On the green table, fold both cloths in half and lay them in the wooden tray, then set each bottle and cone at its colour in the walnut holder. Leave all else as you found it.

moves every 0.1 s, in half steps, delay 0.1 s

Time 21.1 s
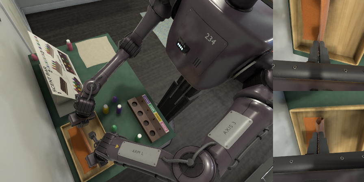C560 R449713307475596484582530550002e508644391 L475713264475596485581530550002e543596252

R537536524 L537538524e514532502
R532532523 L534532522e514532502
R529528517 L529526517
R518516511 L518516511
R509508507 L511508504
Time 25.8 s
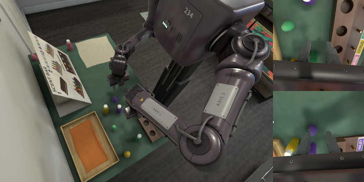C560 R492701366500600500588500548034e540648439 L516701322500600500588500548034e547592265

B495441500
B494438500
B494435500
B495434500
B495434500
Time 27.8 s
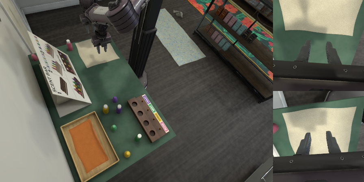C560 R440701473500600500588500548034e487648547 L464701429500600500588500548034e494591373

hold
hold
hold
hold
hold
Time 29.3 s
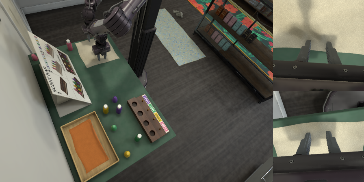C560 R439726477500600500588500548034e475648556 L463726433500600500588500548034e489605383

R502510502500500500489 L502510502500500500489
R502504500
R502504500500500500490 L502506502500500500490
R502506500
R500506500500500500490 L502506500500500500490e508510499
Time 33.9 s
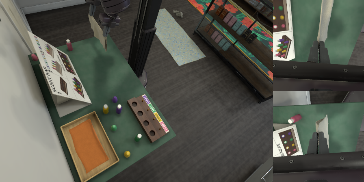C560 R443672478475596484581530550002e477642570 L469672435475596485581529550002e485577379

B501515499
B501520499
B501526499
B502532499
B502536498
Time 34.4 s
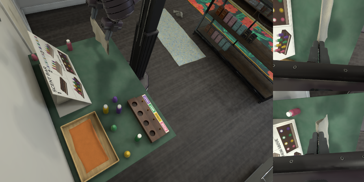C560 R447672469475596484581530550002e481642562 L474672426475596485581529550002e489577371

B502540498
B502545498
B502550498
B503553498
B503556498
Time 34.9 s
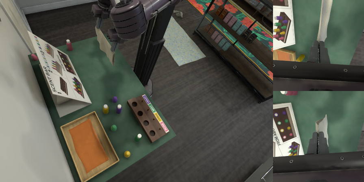C560 R459672448475596484582530549002e493642541 L484672405475596485582529549002e499577350

B503559497
B503561497
B503562497
B503564497
B503565497
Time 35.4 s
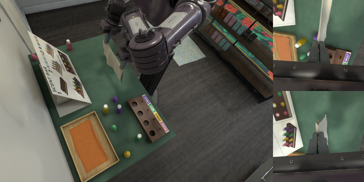C560 R474672418475596484582530549002e509642512 L499672375475596485582529549002e513577321

B503565497
B503564497
B504563497
B503562498
B503560498
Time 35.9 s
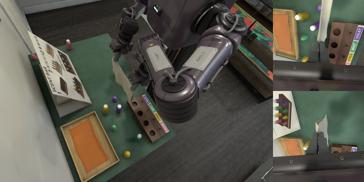C560 R490672386475596485583530548002e526642480 L515672343474596486583529548002e527577289

B503557497
B503554497
B502551498
B502547498
B502543498
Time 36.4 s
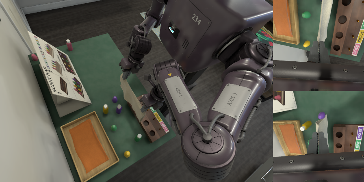C560 R503672359475596485583530547002e540642452 L527672315474596486583529547002e540577261

B502538498
B502533499
B502527499
B501522499
B500517499
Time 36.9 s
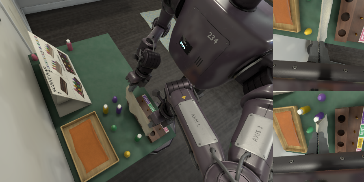C560 R511672343474596485583530547002e549642434 L535673298474596486584529546002e548577243

B500511499
B501505500
hold
hold
hold
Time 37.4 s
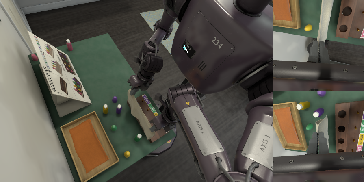C560 R512672339474596485583530546002e551642429 L536672295474596486584529546002e550577238

hold
hold
hold
hold
hold
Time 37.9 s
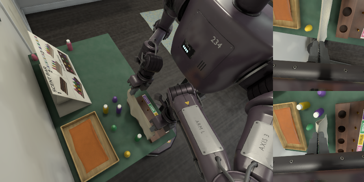C560 R512672339475596485584530546002e551642429 L536672295474596486584529546002e550577238

hold
R489500494 L489498496e502484500
R473500486 L473498486e510478490
R451498474 L451500474e527482481
R430498461500498500500 L433500463500498500500e533486478
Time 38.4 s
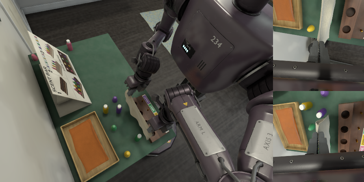C560 R508672337475596485584529546002e552644426 L532672293475596486584529546002e550574237

R419500455 L421498457e527488481
R415498454 L417498456e520492486
R413496456 L416498458500498502500e509494492
R414498458500498502500 L416498460e500492500
R416498458 L418498457
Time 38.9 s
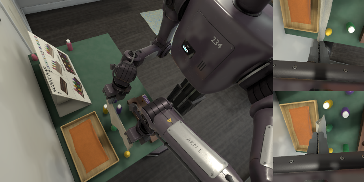C560 R484672324475596485583529547002e549650402 L509673281475596486583529548002e557571233

R416500458 L419500457
R413508456498498502500 L418508457500498500500
R416520458 L418522459
R416538460 L420538461498498502500e464522525
R418554461 L424552462498498502500e460528529
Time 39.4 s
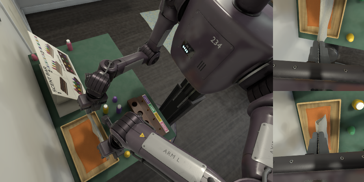C560 R461676312475596485582529549002e532648386 L486676269475596485583529549002e553573236

R420560461 L424560462e460538537
R422560461498498502500 L426560462500498502500
R429552466 L433550465
R443542473 L444540471
R467534487 L469534487
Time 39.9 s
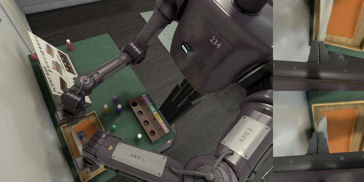C560 R439692300476596485582529550002e513640379 L465692258475596485582529550002e542583246

R494530501500500502500 L498530500
R514532512 L516530511
R525536518e501510518 L527534516
R532538521e506514523 L534538519e499522506
R535538524 L534538522
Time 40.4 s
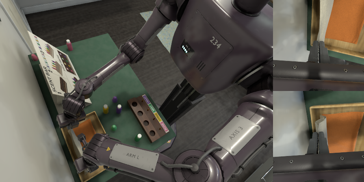C560 R440701301474595485582530550002e510639379 L466702259475596485582529550002e540590249

R537538524 L537536524
R539540524 L541538523
R539538524 L539538524
R539538524 L539538524
R539538524 L539538524
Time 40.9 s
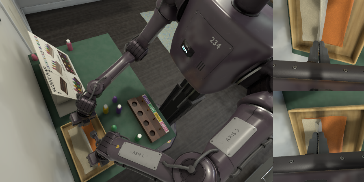C560 R450712308475596485582530550002e516644387 L476713265475596485582529550002e542595249

R537538524 L539538524
R534534522 L536534520
R532530521 L532530519
R523520514 L523520514
R511510506 L512510508
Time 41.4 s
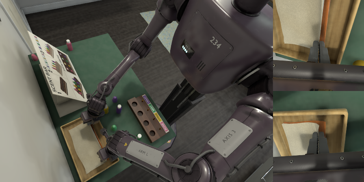C560 R459722313475596485582529550002e521647394 L485723271475596485582529550002e545601249

R505502503
L502500502
hold
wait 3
L500496500
hold
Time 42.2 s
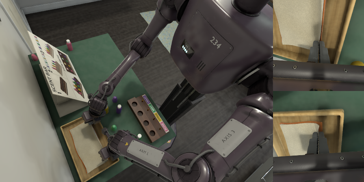C560 R460723314475596485582529550002e522647395 L486724271475596485582529550002e545602249

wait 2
R502498502500500500520 L502498502500500500520
R502496502 L502496502
L502494502
R500496500
R500494500 L502494500
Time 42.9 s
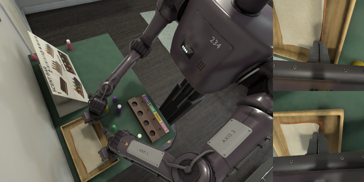C560 R460723314475596485582529550002e522647395 L486723271475596485582529550002e545602249

R502490502e492496501 L502490500
R507480505 L505480503
R510464508 L510464508
R518438511 L518438511
R523416518500498500500 L529416513
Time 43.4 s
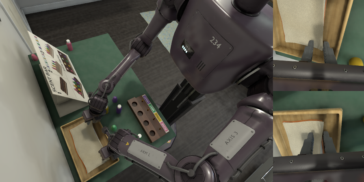C560 R461718314475596485582529550022e522647397 L486718272475596485582529550022e546599247

R530416535508496501500 L541410515508498499500
R532428553516492501534 L557420512516496497534e548452449
R528454570522488500500 L568446506526496498500e568462446
R527480583528484499500 L576472503534496496500e588478444
R526494589535482500500 L576488503538496495500e591490454
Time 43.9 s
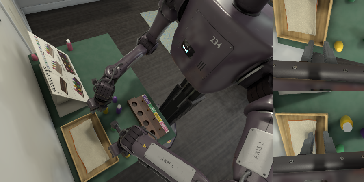C560 R468699326475597493578524557022e531649405 L499698275476597495581523555022e558587233

R524498589535482500500 L565494503536496496500
R520500578532484498500 L547498504532496496500
R513500561528486499500 L527498505524498498500
R506500535520488499500 L513498504514498498500
R503500516512494500500
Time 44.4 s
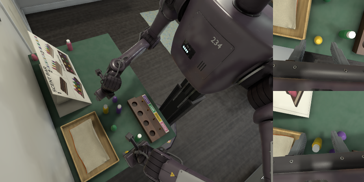C560 R474698347474595518568505573056e533647414 L514696275479595524579502561056e579585224

R501500506 L500500502502500500500
R501500504502500500500
hold
hold
B500499501
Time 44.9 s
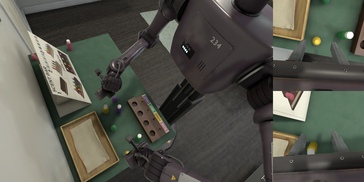C560 R474698349474594522566500576056e532647414 L514696276479594527579500561056e580585224

B497497509
B493492524
B488487540
B484482553
B482479562
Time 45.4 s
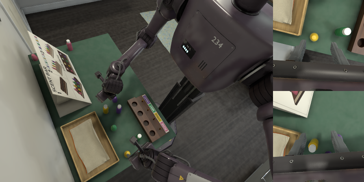C560 R475698345473594521560500580056e529647415 L521696274477594526574500567056e590585228

B482478565
R498500502 B482479563
B484482556
B487485545
B492490531
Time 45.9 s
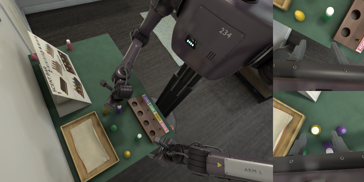C560 R483698335468594513540500592056e519647414 L544696277472594519557500582056e622585248

B496496514
hold
L502500498
hold
hold
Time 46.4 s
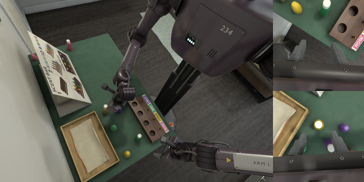C560 R485698332468594512535500594056e517647413 L549696278471594518552500585056e628585253

hold
hold
hold
hold
hold
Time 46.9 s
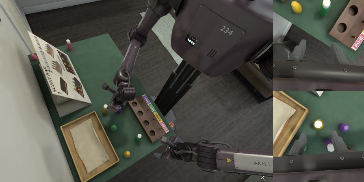C560 R486698332468594512535500594056e517647414 L550696278471594518552500585056e629585253

R497508505
R493520507
R487538508
R481552509
R477560510
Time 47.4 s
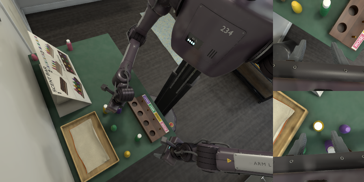C560 R484703333468594512534500594056e514646415 L550696278471594518552500585056e629585253

R477562510
R481552509
R487540508500500500469
R493524505
R498510502
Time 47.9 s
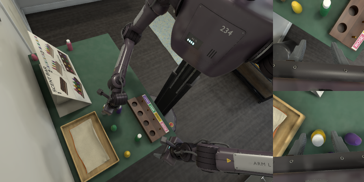C560 R478718335468594512535500594056e508644414 L549696278471594518552500585056e629585253

hold
R500500502
hold
hold
hold
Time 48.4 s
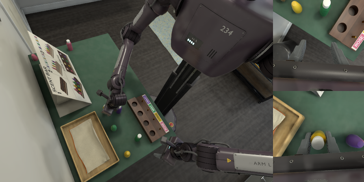C560 R478720335468594512534500594031e507644414 L550696278471594518552500585056e629585253

hold
R500484502498500500490
R500464502
R502440502
R506426501500498500500
R517440493502494500500
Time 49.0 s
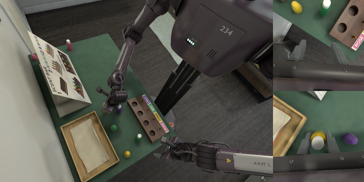C560 R478710335468594511534501594031e510645416 L549696278471594518552500585056e629585253

R529464483502488500500
R549482469500480502500
R570494457500474502500
R583500451500470500500
R591500450498470498500
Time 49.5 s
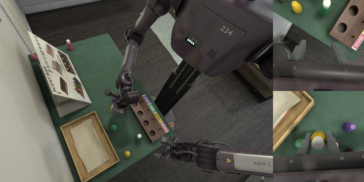C560 R491703327466594506517500599031e512646413 L549696278471594518552500585056e629585253

R596498457498472498500
R598498467500472500500
R602500480500470500500e506504464
R604500490500470498500
R601500497500472498500
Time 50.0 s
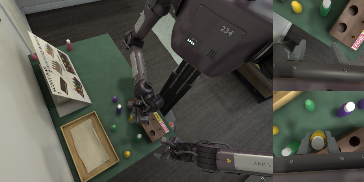C560 R519703317465594496488500599031e510646404 L550696278471594518552500585056e629585253

R593502500500472500500
R573512500500476500500
R551522499500482498500
R527518501500490498500
R509506503500496500500
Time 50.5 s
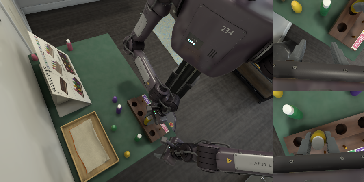C560 R539707316467594488467500594031e510646397 L550696278471594518552500585056e629585253

R503500504
hold
hold
hold
R496504503
R494508503
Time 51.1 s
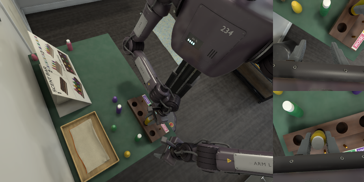C560 R540707316467594488466500594031e510646396 L550696278471594518552500585056e629585253

R495510505
R497512505
R498518502
R500524502
R500526502
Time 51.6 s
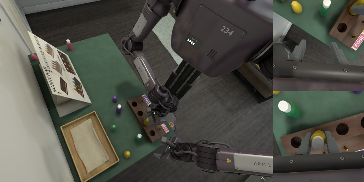C560 R538711316467594488467500594031e508645395 L550696278471594518552500585056e629585253

R500524502500500498519
R500516502
R501508504
hold
hold
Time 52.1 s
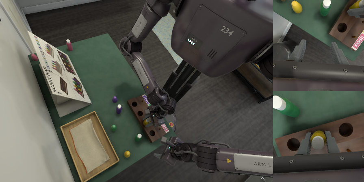C560 R539716316468594488467500594031e507645393 L550696278471594518552500585056e629585253

R498500502
hold
hold
hold
R505484505
